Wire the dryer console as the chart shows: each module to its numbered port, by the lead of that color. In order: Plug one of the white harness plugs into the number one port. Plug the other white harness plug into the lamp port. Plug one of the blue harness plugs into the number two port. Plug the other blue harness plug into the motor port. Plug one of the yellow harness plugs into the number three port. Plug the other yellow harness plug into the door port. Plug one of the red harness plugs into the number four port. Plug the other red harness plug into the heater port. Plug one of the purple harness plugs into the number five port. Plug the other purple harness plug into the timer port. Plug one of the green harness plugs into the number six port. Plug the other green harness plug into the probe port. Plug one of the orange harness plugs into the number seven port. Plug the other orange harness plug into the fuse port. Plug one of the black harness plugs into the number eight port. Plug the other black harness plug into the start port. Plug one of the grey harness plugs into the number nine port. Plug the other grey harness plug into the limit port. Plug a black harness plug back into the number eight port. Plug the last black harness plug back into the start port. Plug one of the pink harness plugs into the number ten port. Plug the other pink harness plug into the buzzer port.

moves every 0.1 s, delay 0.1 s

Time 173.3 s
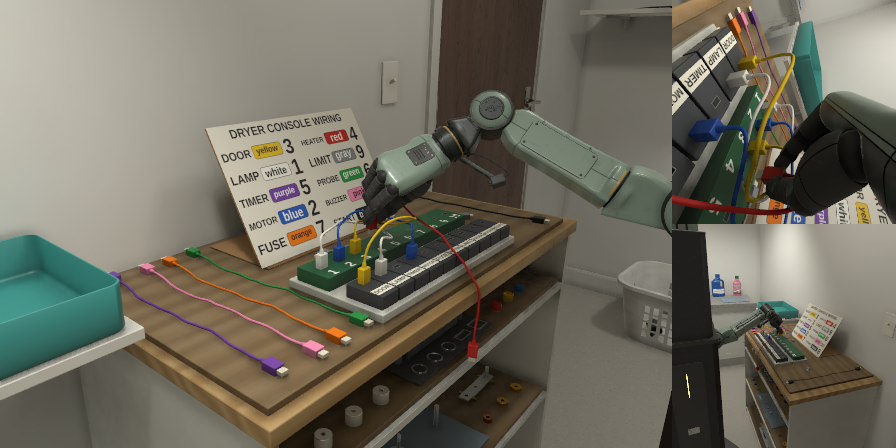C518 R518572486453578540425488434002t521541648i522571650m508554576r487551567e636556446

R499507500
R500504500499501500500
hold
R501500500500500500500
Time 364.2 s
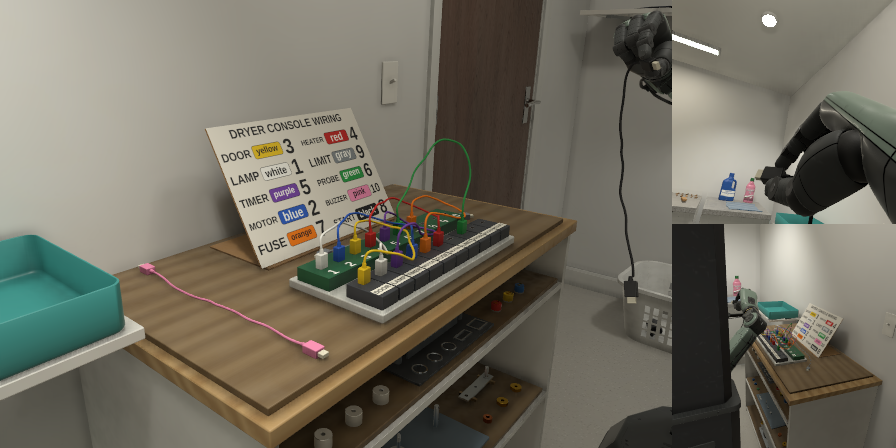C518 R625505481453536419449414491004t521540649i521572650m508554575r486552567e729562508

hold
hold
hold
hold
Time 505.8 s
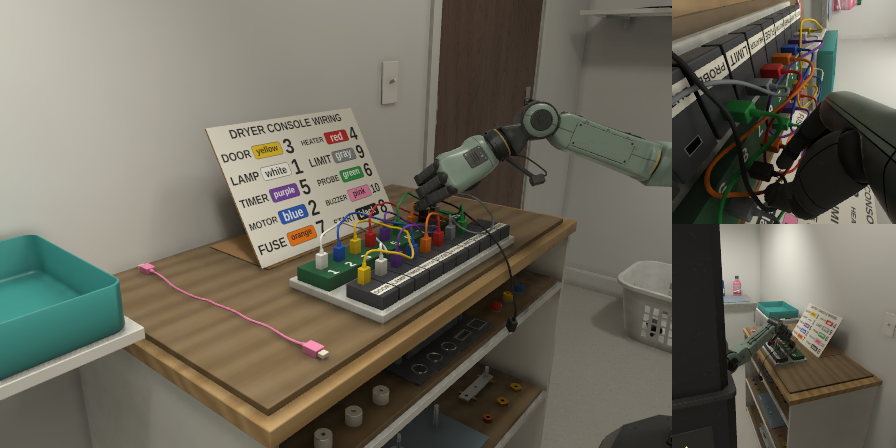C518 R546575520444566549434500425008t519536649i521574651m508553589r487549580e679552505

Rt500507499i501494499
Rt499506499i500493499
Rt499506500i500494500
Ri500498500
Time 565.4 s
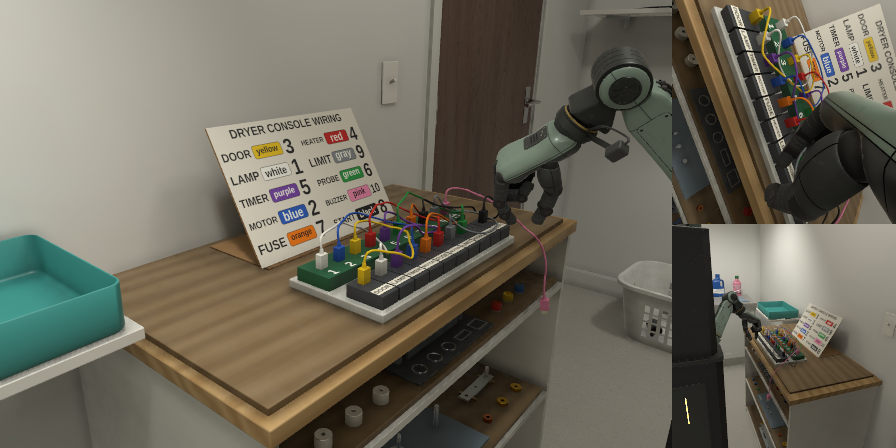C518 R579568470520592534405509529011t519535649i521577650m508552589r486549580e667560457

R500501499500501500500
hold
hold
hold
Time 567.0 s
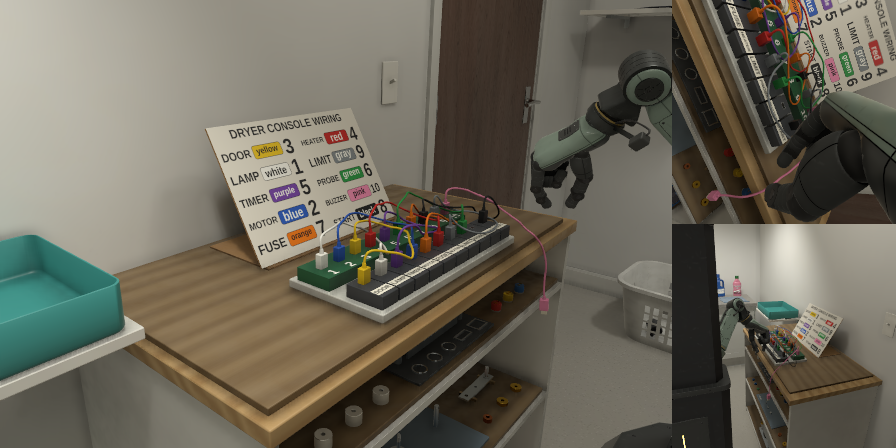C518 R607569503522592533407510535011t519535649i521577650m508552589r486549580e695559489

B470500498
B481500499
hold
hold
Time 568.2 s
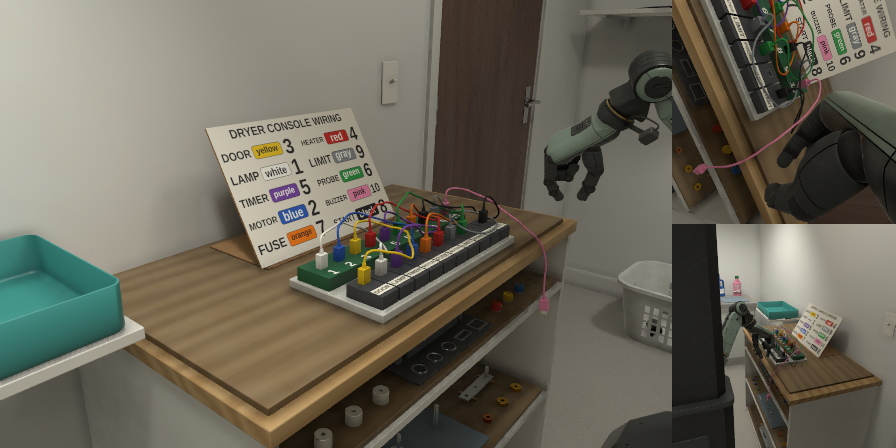C518 R616569514522592533407510535011t519535649i521577650m508552589r486549580e704559500

R504528485508501502500t500497500
R505540479512501502500i500501500
R506550477516499504500
R505555478518496505500
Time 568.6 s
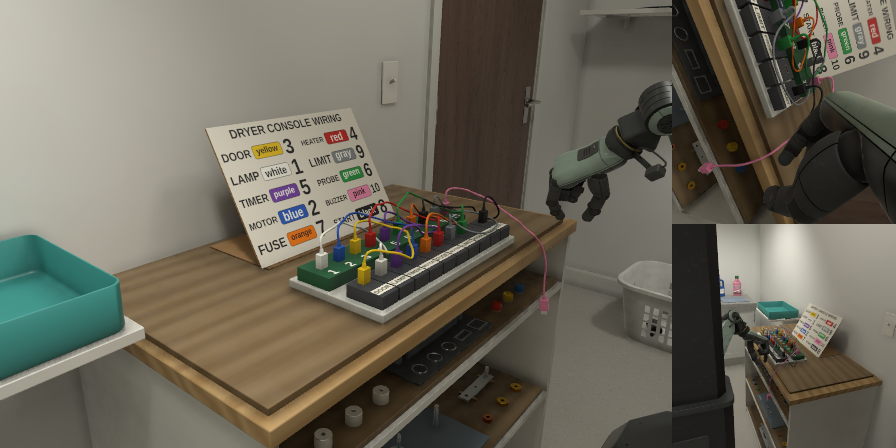C518 R618581508521588543408504538016t519532649i520581650m508552589r486549580e711561498

R503555486518494506500
R501551495516494506500
R498543502513495505500
R496535506510496504500
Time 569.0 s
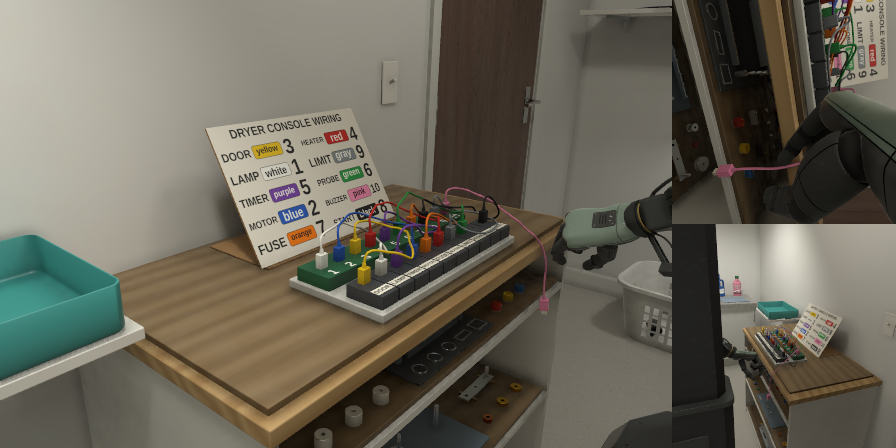C518 R619603503511574567406487530016t519532649i520581650m508552589r486549580e718561499

R497524506506497502500
R498515505503498501500
R499507503
hold
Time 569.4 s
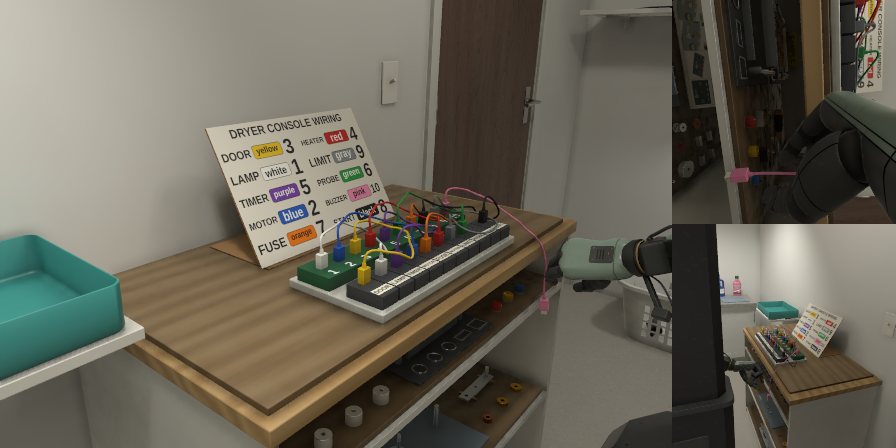C518 R617615506505566575405480524016t519532649i520581650m508552589r486549580e718561499

hold
hold
R497506503501500500500
R493513507502501500500
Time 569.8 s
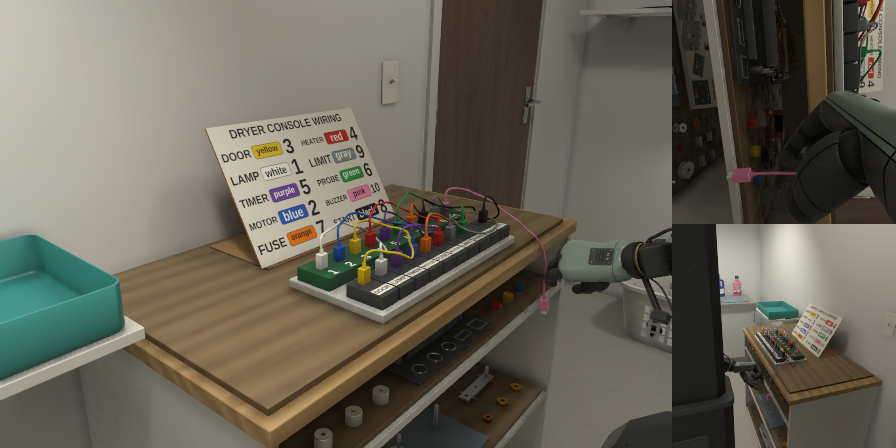C518 R617615506505566575405480524016t519532649i520581650m508552589r486549580e718561499

R490519510502501499500
R489523512502501499500
R493522515
R497517516501500500500
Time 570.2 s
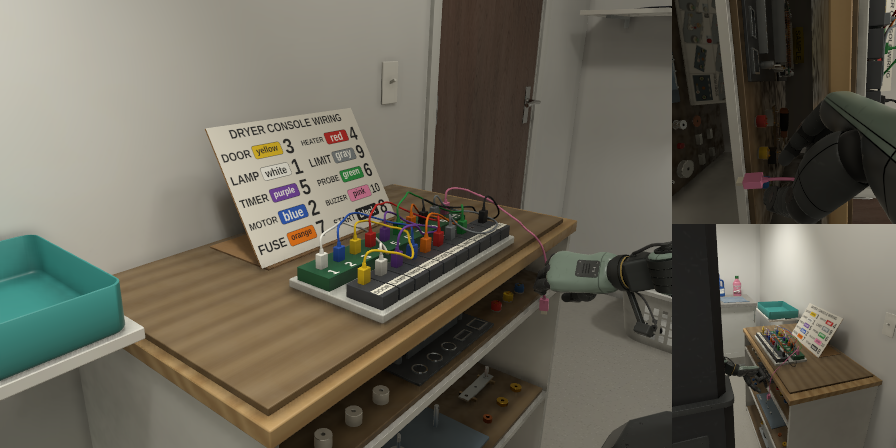C518 R613623511507563577405480525016t519532649i520581650m508552589r486549580e713561497

R500513514
R501510511
R501507509
R501505506
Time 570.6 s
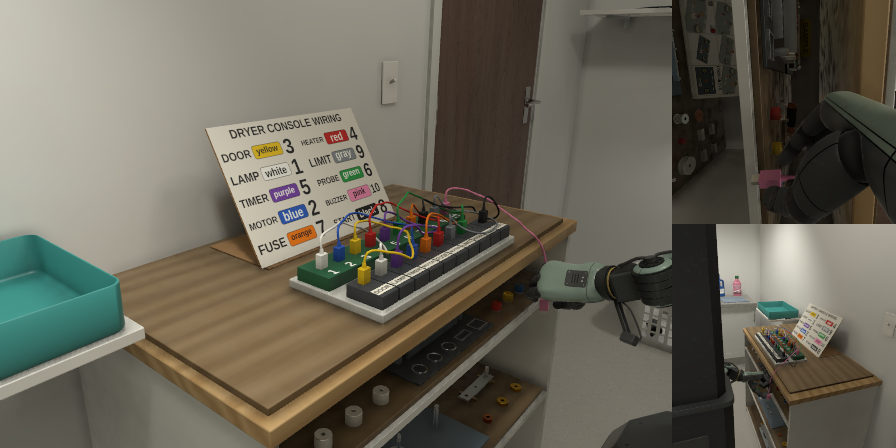C518 R613629517508562578405480525016t519532649i520581650m508552589r486549580e711561497

R501503503
hold
hold
Rt500502500i500499500
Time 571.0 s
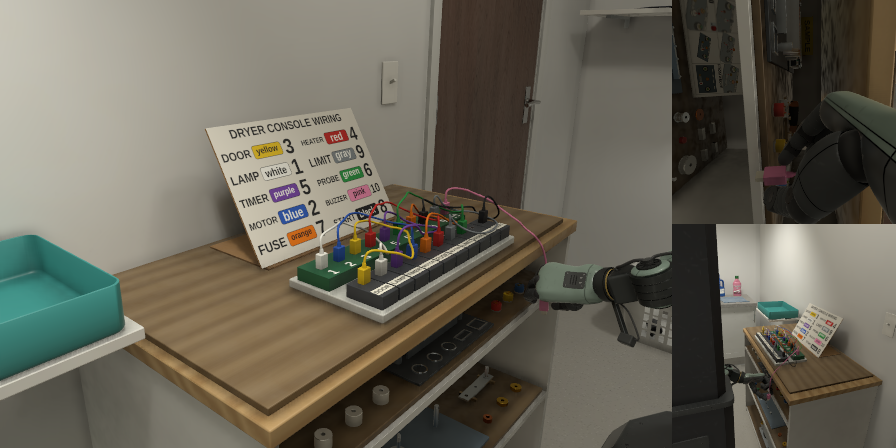C518 R613631518507563578405480525016t519532649i520581650m508552589r486549580e711561497

Rt500505500i500496500
Rt500505500i500496500
Rt500505500i500495500
Rt500504500i501495500
Rt500504500i501495500
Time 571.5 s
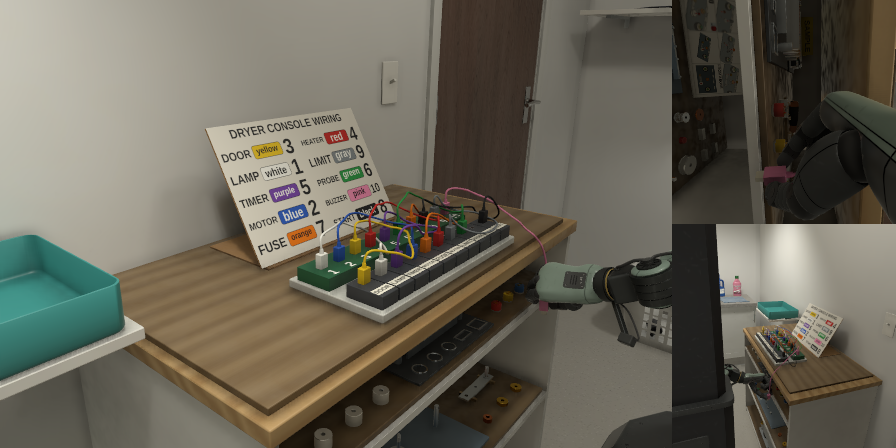C518 R613631518507563578405480525008t520537649i521576650m508552589r486549580e711561497

Rt500504500i501495500
Rt501506498i501494498
Rt502518494i503483494m500500497r500500497
Rt503530488i505472488m500499496
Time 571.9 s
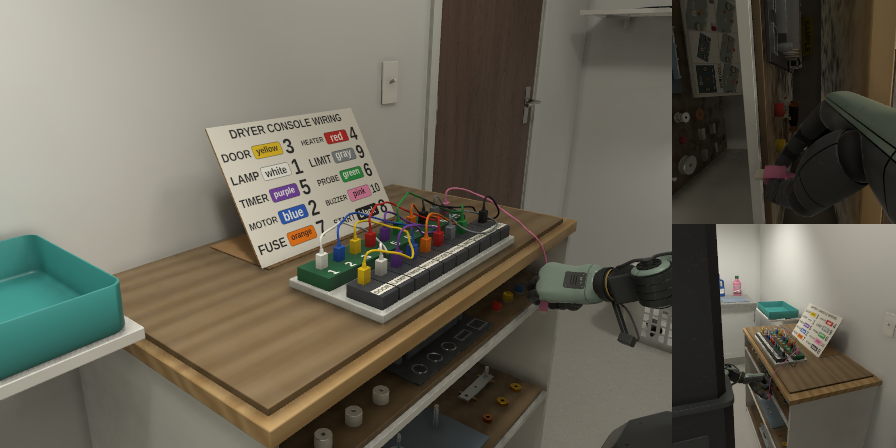C518 R613631518507563578405480525004t520539649i522573650m508552589r486549579e711561497

Rt504532486i505470486r500500496
Rt504532486i506469486m500500496r500500497
Rt504532487m500500496r500500497
Rt504531487m500500496r500500497
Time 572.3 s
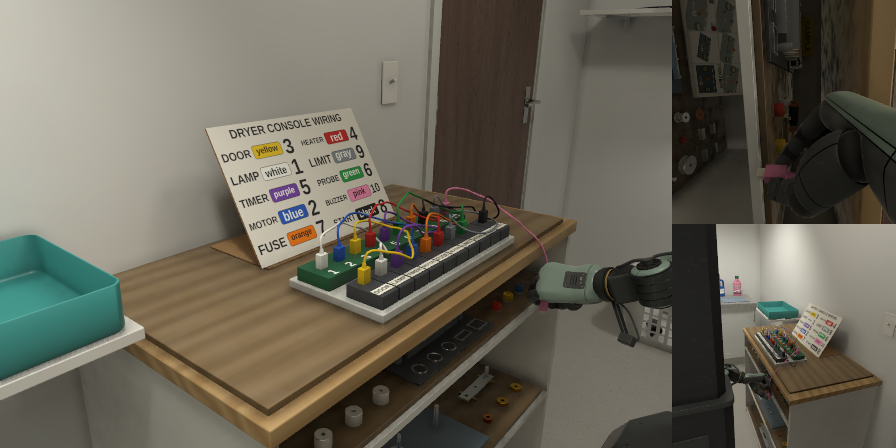C518 R613631518507563578405480525001t519541648i521572650m508552584r486549575e711561497

Rm500500496r500501497
R501499500
R503498498500499501500m500500496r500501497
R507496495500498502500
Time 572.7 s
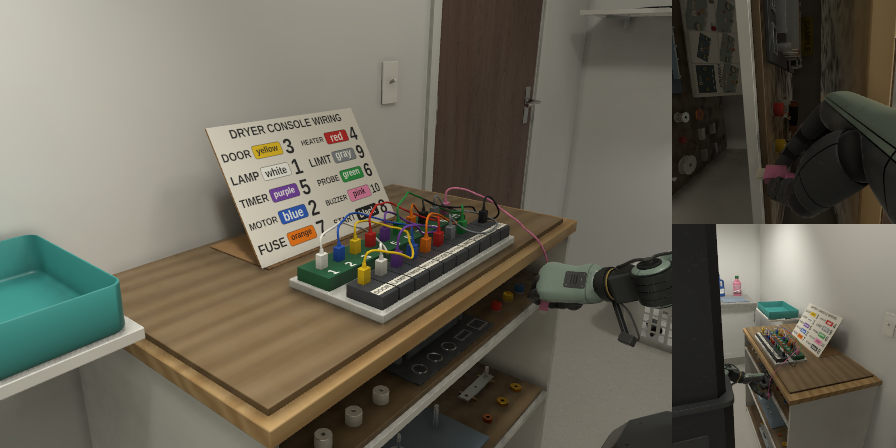C518 R613630518507563578405480525002t519541648i521572650m509552580r486550571e711561497

R512491490500497502500m500501497r500501497
R515486486499495503500
R515480485497494503500
R512473486496494501500
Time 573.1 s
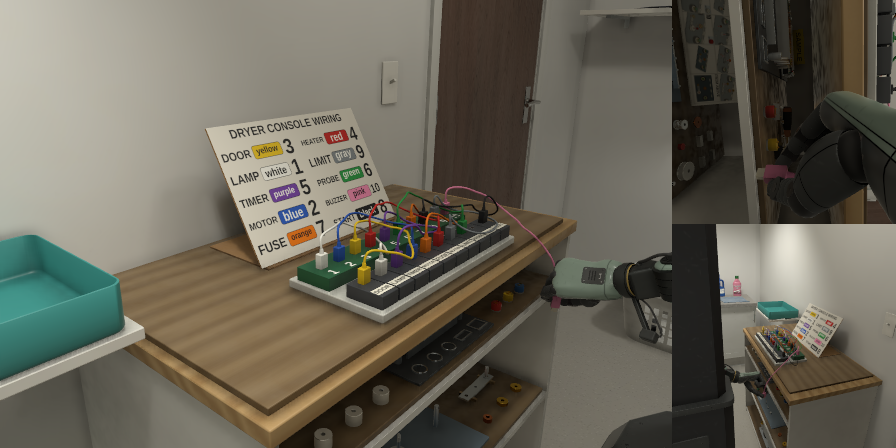C518 R618626513500564577405477519002t519541648i521572650m509553576r486551568e719562500

R504465489494493499500
R497459492491493498500
R493454494491492498500
R492452494491489499500
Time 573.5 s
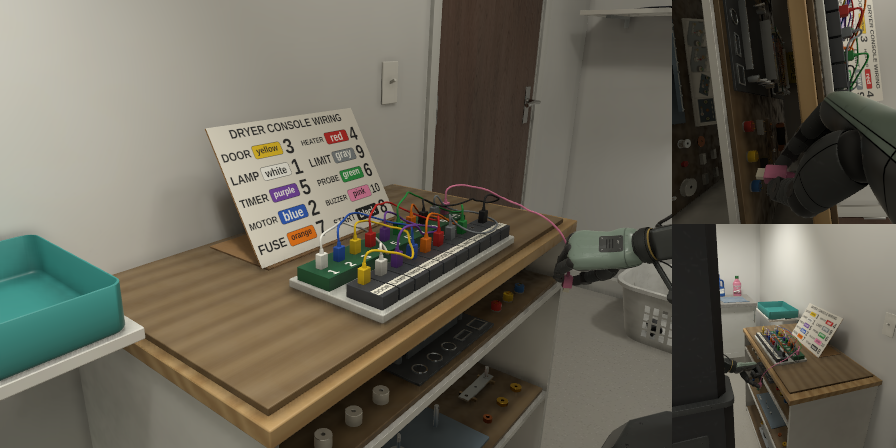C518 R619610508493572569403480511002t519541648i521571650m509553576r486551568e730562505

R491448494492486500500
R490443494493483501500
R487442494495481503500
R482443495498481505500
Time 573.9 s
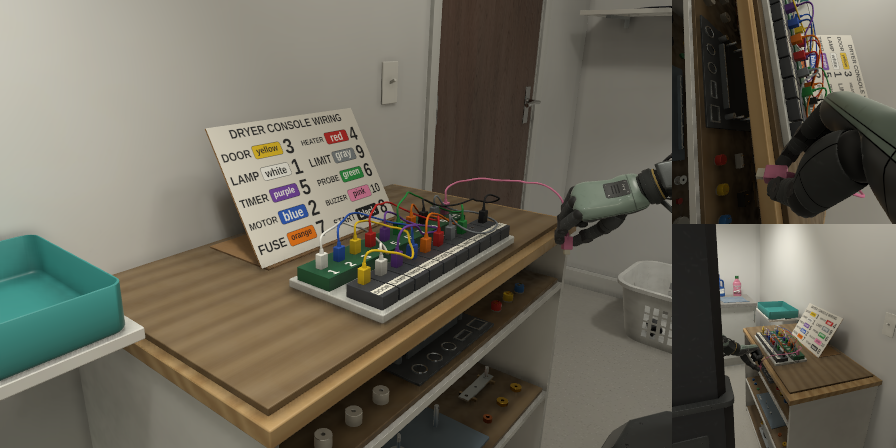C518 R614586505478580556403480490002t519541648i521571650m509553576r486551568e736561507

R475447498501481506500
R468453502504481507500
R461457505506482508500
R457460507508483509500
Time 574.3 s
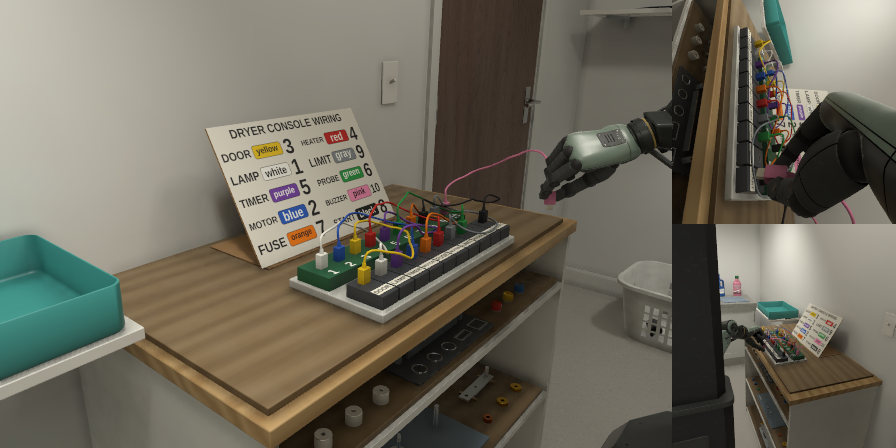C518 R601564504455575548412472462002t519541648i521571650m509553576r486551568e732562504

R457470508509483508500
R460481509510484507500
R465498510510485505500
R471517510509487501500
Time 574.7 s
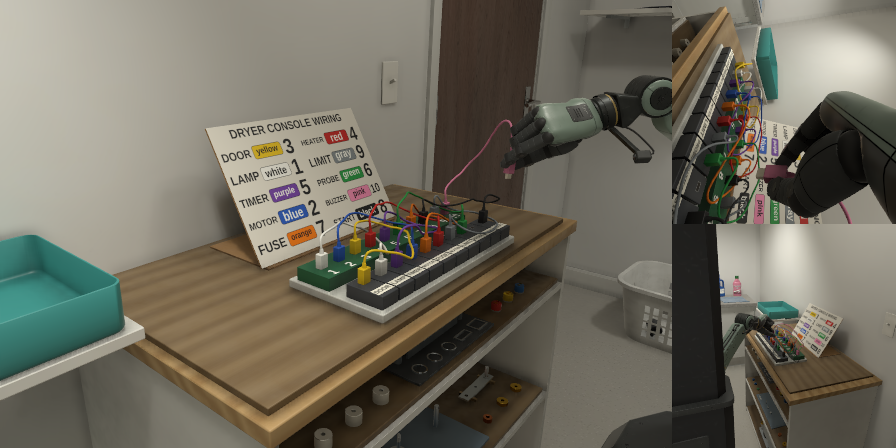C518 R582551507436563544428470438002t519541648i521572650m509553576r486551568e717561503

R477531510507489498500
R483540509504491496500
R488540507502494495500t505532486m500501499r500501499
R492535505501497495500
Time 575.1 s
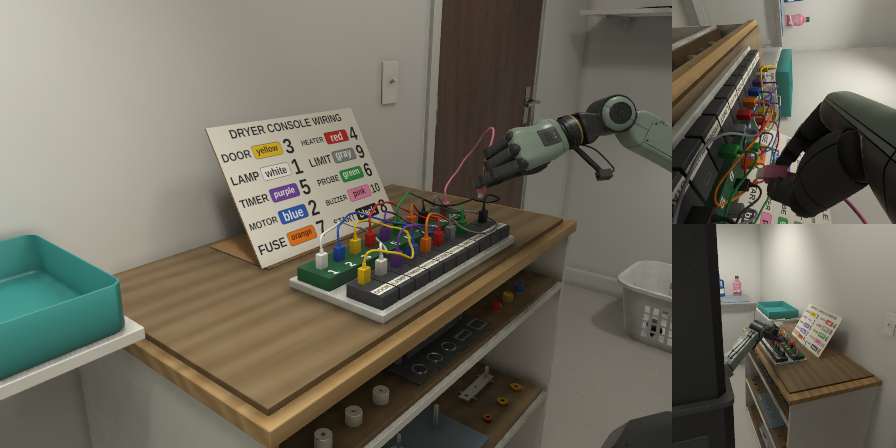C518 R572565512432561540437479425002t519541648i521571650m509553576r486551568e710560505

R495525503501498496500
R497518502500499496500
R498512501
R500507500
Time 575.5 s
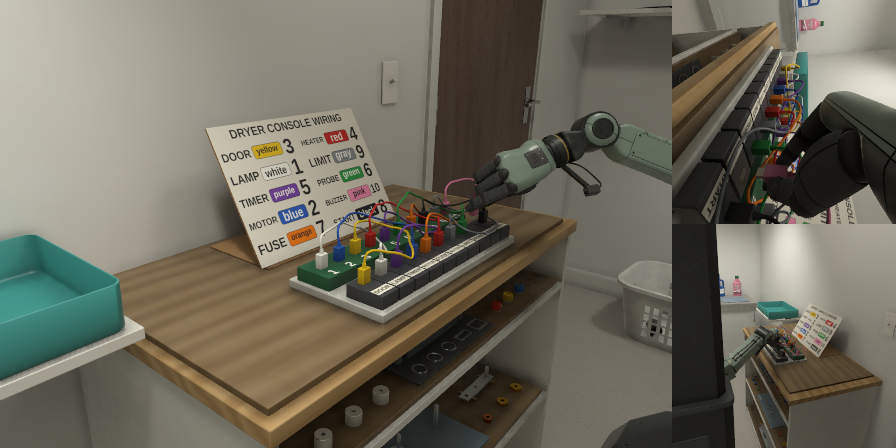C518 R570575513434565539438483423002t520541648i521572650m509554575r486552567e707560506

R501503500500500499500
hold
hold
R500502500501500501500
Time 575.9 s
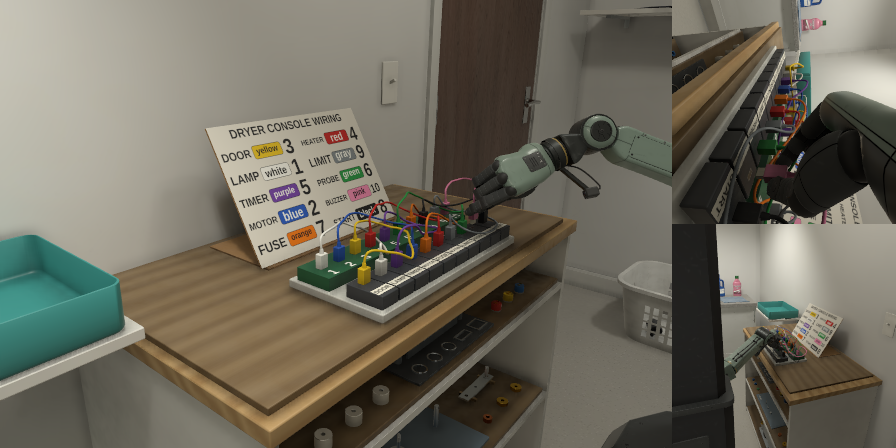C518 R570576513435565539438483423002t520541648i521572650m509554575r486552567e707560506

R501504501501499502500
R501505501501499502500
R501504500
R500504499
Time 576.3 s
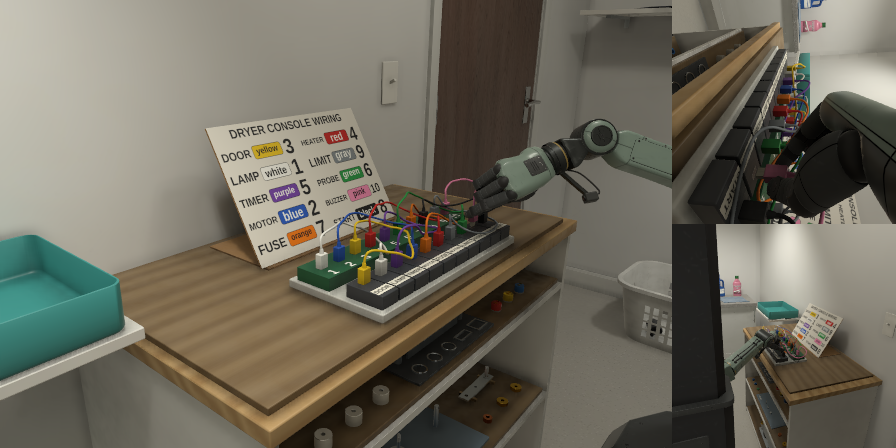C518 R570578513433563539439483423002t520541648i521572650m509554575r486552567e708560505

R500504500500501500500
R500504500498502501500
R501505500497502502500
hold
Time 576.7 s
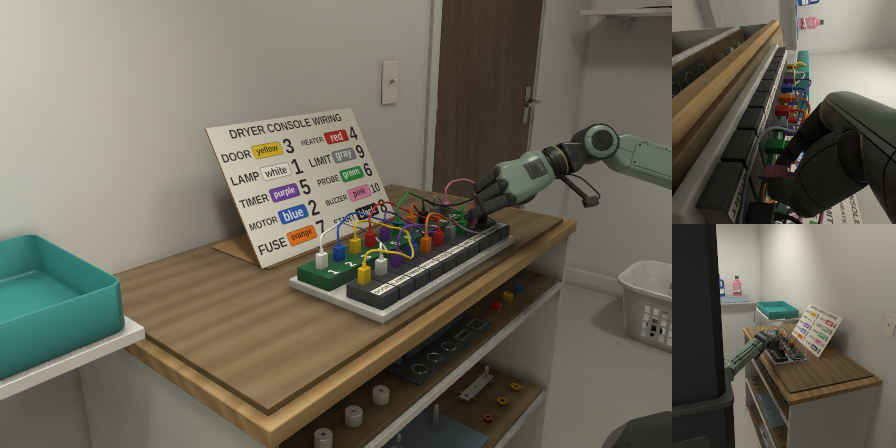C518 R570579513433563539438481424002t519542648i521572650m509554575r486552567e709560505

hold
hold
R500505500500499502500
R501506500499499505500
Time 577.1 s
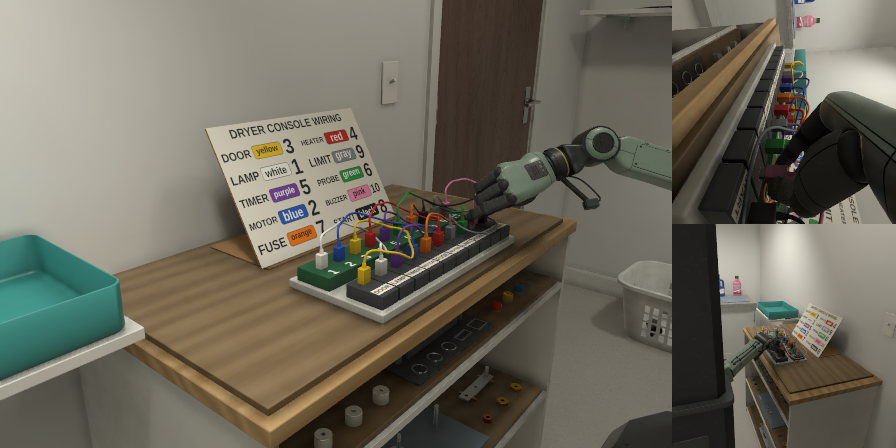C518 R570580513432562539438479425002t519542648i521572650m509554575r486552567e710560505

R502507500498500505500t507531487
R501509500498500504500
R500510500498501502500
R500510501497502501500
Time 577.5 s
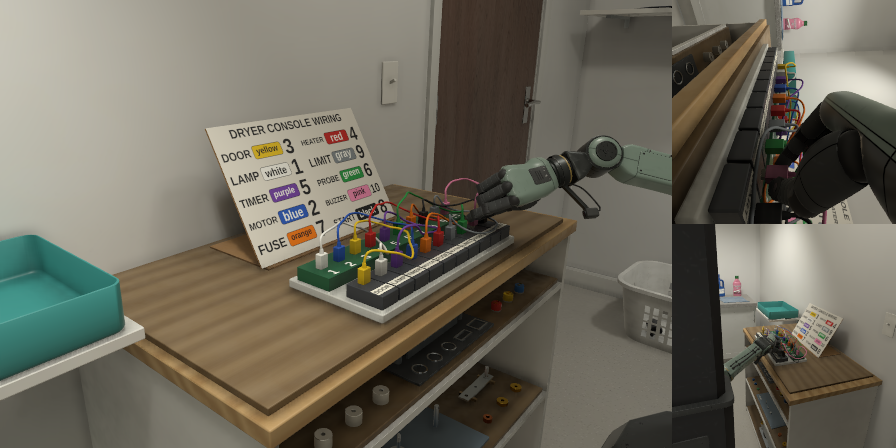C518 R571580513427558537440473425002t518542648i521572650m509554575r486552567e713561505

R500510500
R500509500499500500500
hold
hold
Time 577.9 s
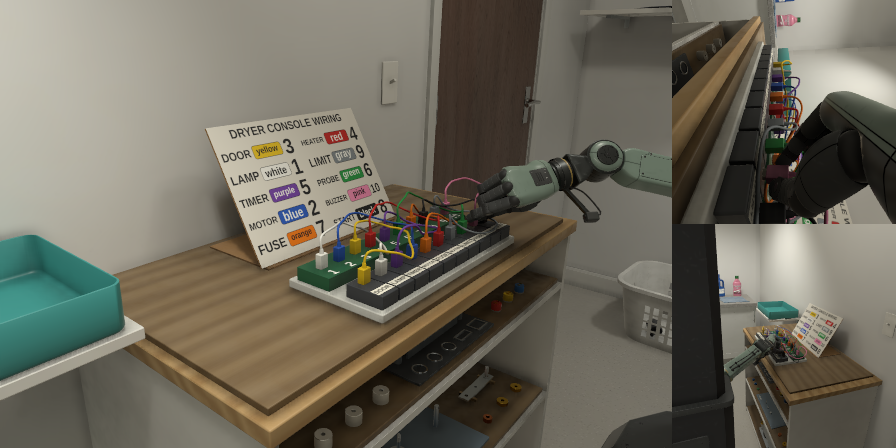C518 R571581513427557537439469427002t518542648i521572650m509554575r486552567e714561505

R499510499502499498500
R499511498503498498500
R499512498t510531487
R499513499500499499500
